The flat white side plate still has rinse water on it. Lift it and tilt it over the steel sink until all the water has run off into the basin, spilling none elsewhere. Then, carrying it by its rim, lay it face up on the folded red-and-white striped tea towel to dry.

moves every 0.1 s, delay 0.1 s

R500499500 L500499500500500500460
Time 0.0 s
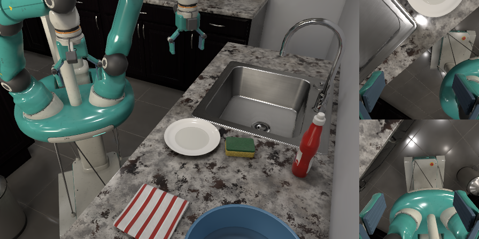C538 R427606430500600500406500467096e368573463 L505607485500600500406500467096e458564537

R497499500 L498501498500500499460
R493499499 L495503495500501497460
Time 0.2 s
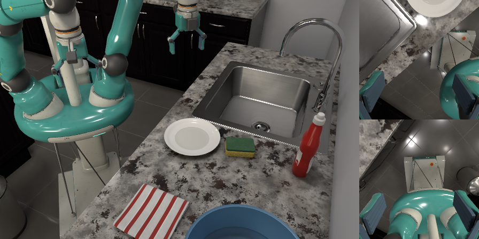C538 R426606430500600500406500466096e368572463 L505607484501600500406500467095e458564537

R487498496 L488508489501503493460
R480498493 L482514482501505489460
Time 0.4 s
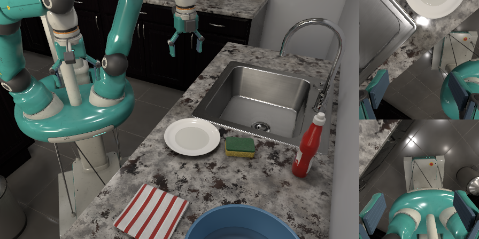C538 R424606429500600500406500466096e365571463 L503609482505600501405505468074e457564538

R473498490 L478519475502506486460
R468499489 L475521472502507485464
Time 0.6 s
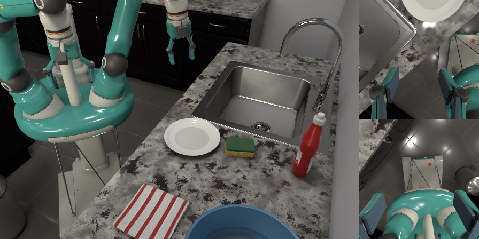C538 R419606427500600500406500466096e360569463 L498613477515599502405515473046e456563539

R464499488 L475523471502507484500
R461499487 L475524472501507484500
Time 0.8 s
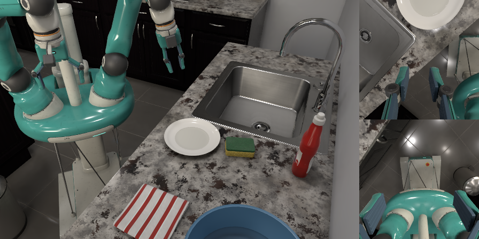C538 R411606424500600500406500467096e353568463 L493619471527596503406527478024e456563538

R460498486 L476525472501507484500
R460498486 L477527472502507484500
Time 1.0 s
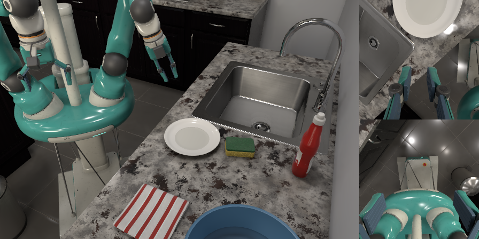C538 R402606421500600500406500466096e347566463 L487624465539592502409539483024e456563535

R462499487 L478528473502507484500
R464499487 L479529474501507485500
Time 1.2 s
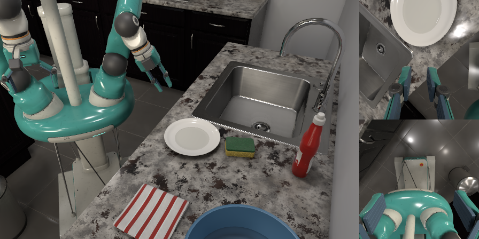C538 R394606418500600500406500466096e341565464 L483631458550586501414550489024e456563528

R467498489 L481530475501507485500
R471499491 L483532475502507484500
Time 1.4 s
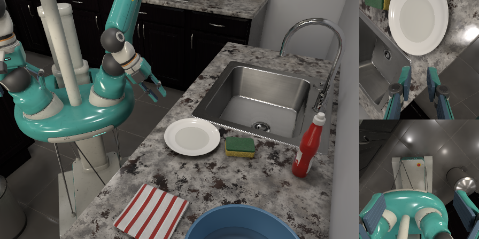C538 R387606416500600500406500466096e336565465 L479637453560580499420560494024e455563519

R479499493 L486535477502507484500
R486499495 L490537480502507485500
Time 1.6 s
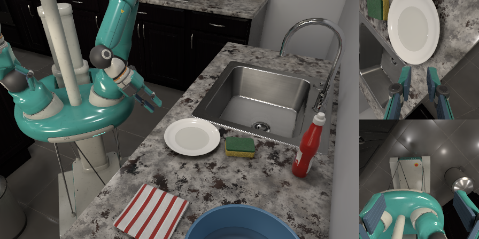C538 R382606414500600500406500466096e334565465 L475645448569572498428569499024e452565508

R493498498 L495535485501506487500
R497498500 L500529490500505490500
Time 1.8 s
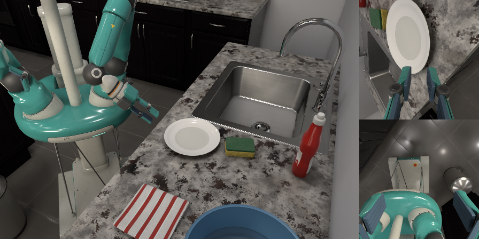C538 R380606413500600500406500466096e333565465 L474653444576564495436576503024e450568497

L502522495500503494500
R500499501 L503516499
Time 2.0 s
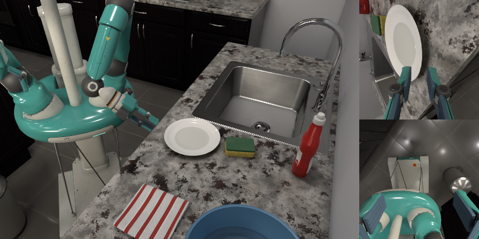C538 R380606413500600500406500466096e333565465 L475659443579560493440580505024e449571491

L503509500
hold
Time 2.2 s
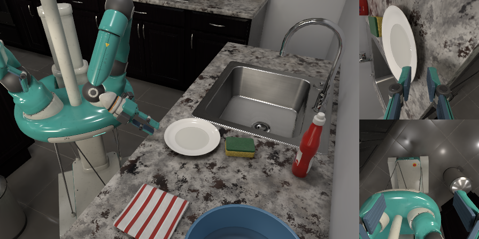C538 R380606413500600500406500467096e333565465 L475661442580560493440580505024e450572489

L500499501
hold
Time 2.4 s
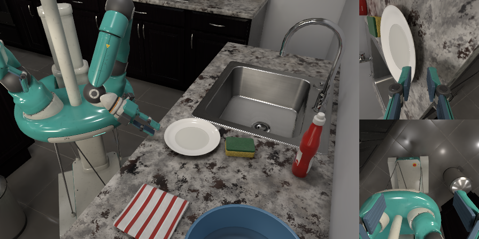C538 R380606413500600500406500467096e333565465 L475661442579560493440580505024e450572489

hold
hold
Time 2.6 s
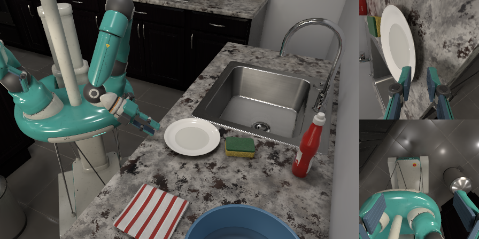C538 R380606413500600500406500467096e333565465 L475661443579560493440580505024e450572489

hold
R500498501 L500497500
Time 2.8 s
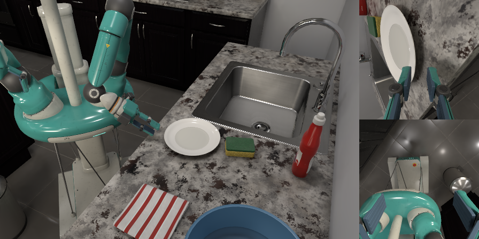C538 R380606413500600500406500467096e333565465 L475661443579560493440580505024e450572490

R500497501
hold
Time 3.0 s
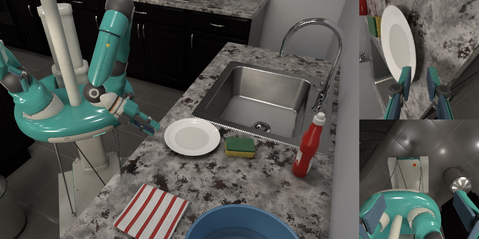C538 R380606413500600500406500467096e333565465 L475661442579560493440580505024e450572490

hold
L500499501500500500494
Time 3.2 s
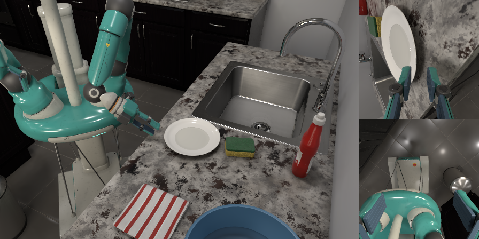C538 R380606413500600500406500467096e333565465 L475661442579560493440580505024e450572490

L503501501
L507503500
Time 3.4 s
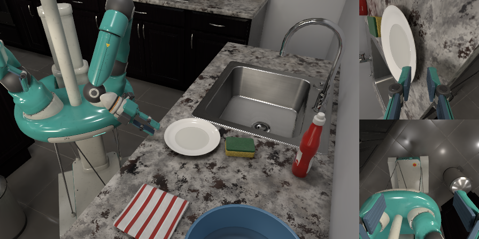C538 R380606413500600500406500467096e333565465 L476661443579560493440580505024e450572490

L512506499
L516508498
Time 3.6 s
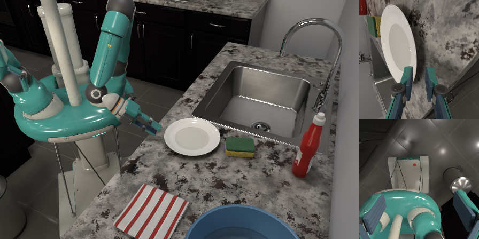C538 R380606413500600500406500467096e333565465 L478662442579560493440580505018e451573489

L517508499
L515506500
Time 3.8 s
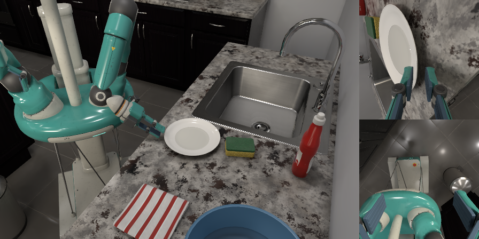C538 R380606413500600500406500467096e333565465 L482665442579560493440580505018e454574488

L512505500
L509504499
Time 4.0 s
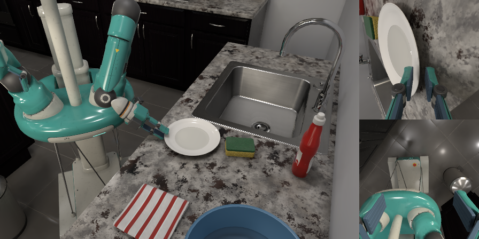C538 R380606413500600500406500467096e333565465 L485666442579560493440580505018e455575488

L507504500
L506504500
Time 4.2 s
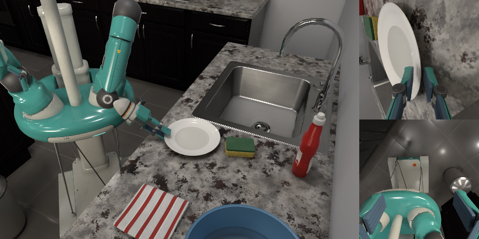C538 R380606414500600500406500467096e333565465 L486666442579560493440580505017e456575488

L504503500
hold
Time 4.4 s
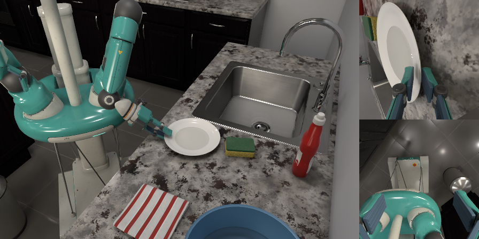C538 R380606413500600500406500467096e333565465 L487667441579560493440580505016e456575487

hold
L501500500500500500482
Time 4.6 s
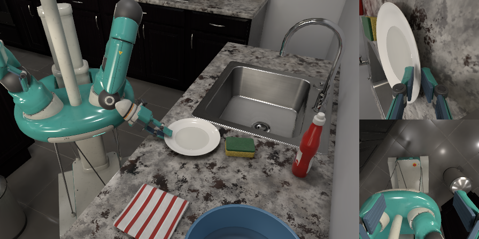C538 R380606414500600500406500467096e333565465 L487667441579560493440580505016e456576487

hold
hold
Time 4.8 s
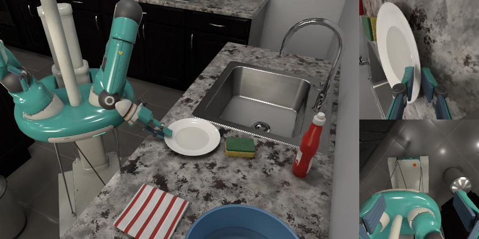C538 R380606414500600500406500467096e333565465 L487667441579561493440580505015e457576487

hold
hold
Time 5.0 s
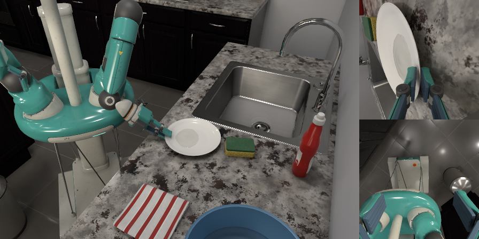C538 R380606413500600500406500467096e333565465 L487667441580560493440580505005e457576487

hold
hold
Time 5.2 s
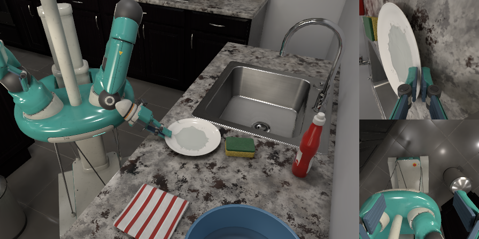C538 R380606413500600500406500467096e333565465 L487667441580560493440580505005e457576487

R500499500
hold
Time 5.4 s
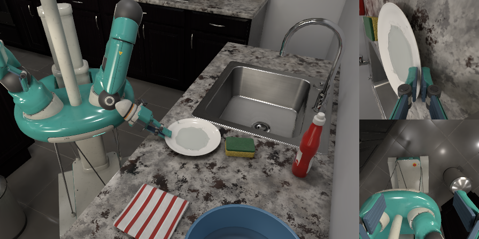C538 R380606413500600500406500467096e333565465 L487667441580560493441580505005e456576487

hold
L499501501500500495500
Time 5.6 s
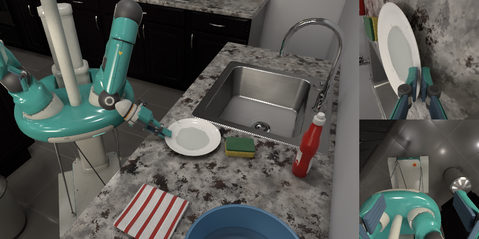C538 R380606413500600500406500467096e333565465 L487667441580560493441580505005e456576487

L499501501499500488500
L498500501498500486500
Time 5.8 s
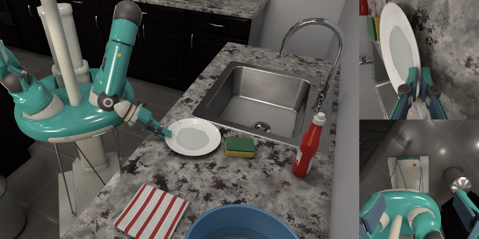C538 R380606413500600500406500467096e333565465 L487667441585552493448585504005e455578483

L499498501498500487500
L501494503497500493500
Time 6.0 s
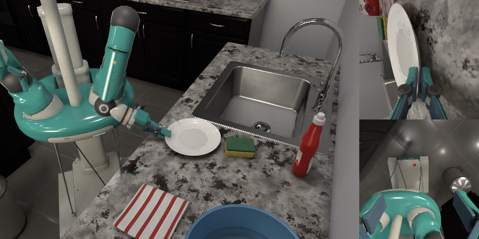C538 R380606413500600500406500467096e333565465 L487667441590544492456590503005e454580479

L503489506497499498500
L508485512498496499500
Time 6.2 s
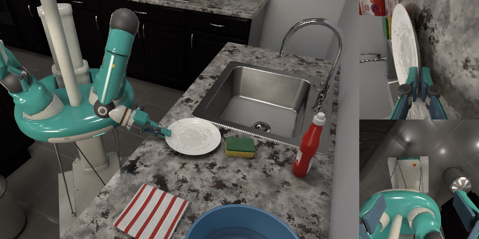C538 R380606413500600500406500467096e333565465 L488666442590543491457590501005e454579481

L513485517500494498500
L520487522501493498500
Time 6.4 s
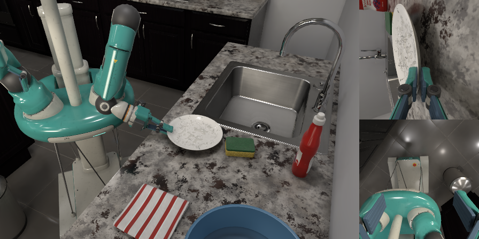C538 R380606413500600500406500467096e333565465 L490663446590543495457590499004e456578484

L525489527502492498500
L531493531503490497500
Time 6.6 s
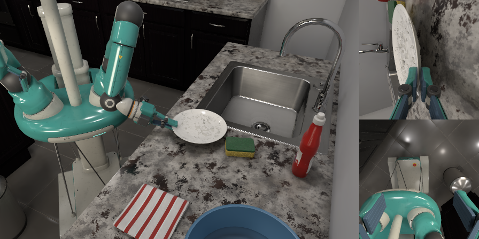C538 R380606413500600500406500467096e333565465 L496661451590543501457590497004e459576488

L535496532503489496500
L537498531502489497500
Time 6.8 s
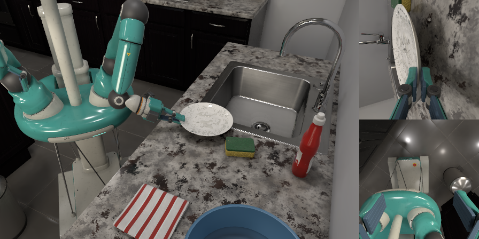C538 R380606413500600500406500467096e333565465 L503661458591541509459591496004e463577491

L538498530500489498500
L540497528500489498500
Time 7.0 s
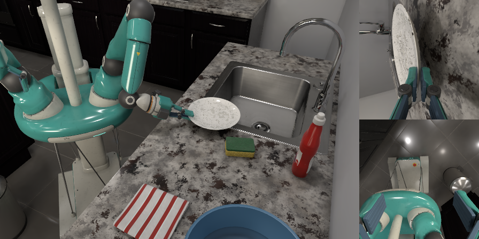C538 R380606413500600500406500467096e333565465 L512661465590541517460591493004e468577495

L541497526500489498500
L542498524500489498500
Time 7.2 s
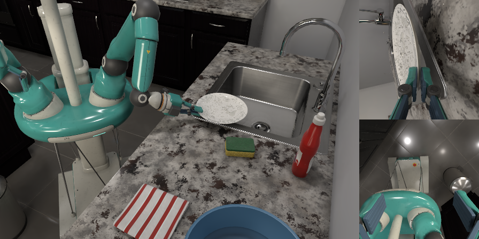C538 R380606413500600500406500467096e333565465 L521661470588541524461591490004e472578498

L543498523500489498500
L544498522501489498500
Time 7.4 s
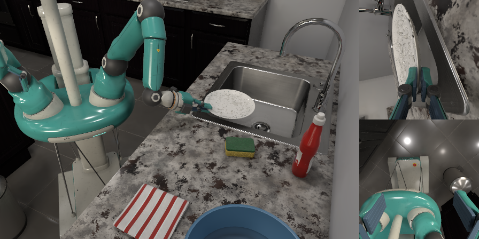C538 R380606413500600500406500467096e333565465 L530661476586541532462591486004e475579500

L544498521501489498500
L545499519501489496500
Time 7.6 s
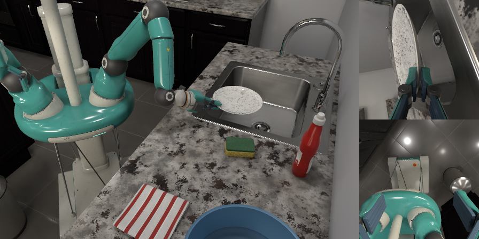C538 R380606413500600500406500467096e333565465 L540661480583540539463591484004e479582502

L544500517501489495500
L539500514501491497500
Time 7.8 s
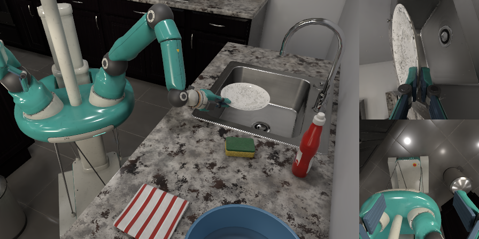C538 R380606413500600500406500467096e333565465 L549661484580538546467592481004e483585502

L532499511499493499500
L522497508497495503500
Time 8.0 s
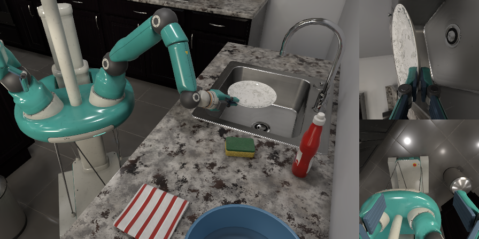C538 R380606413500600500406500467096e333565465 L557662487577539550468592478004e486588502

L514496505495497508500
L507496502492499511500
